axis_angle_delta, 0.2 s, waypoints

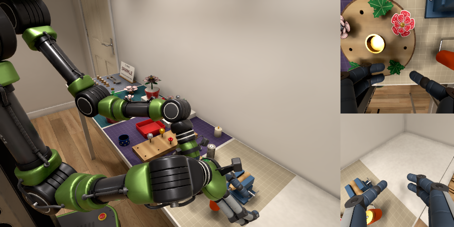R 571 -465 171, 69 -35 -63, -45 -89 0, 42, tips 0 -30 146, 12 29 147, -12 29 147. L 512 -258 72, 0 0 -100, 17 -98 0, 46, tips 0 32 130, 12 -31 131, -12 -31 131. Base. Camera 301 -690 597, 29 81 -50, 94 -34 -1

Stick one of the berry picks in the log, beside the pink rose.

right position: 0.0 0.0 0.0; thumb: 0.0 0.0 0.0; index: 0.0 0.0 0.0; middle: 0.0 -0.1 0.0
left position: 0.0 0.1 1.6; rotation: 0.71 0.69 -0.10 0.2; gripper: 4.5; thumb: 0.0 -0.1 0.0; index: 0.0 0.0 0.0; middle: 0.0 0.0 0.0
base: 0.0 0.0 0.0
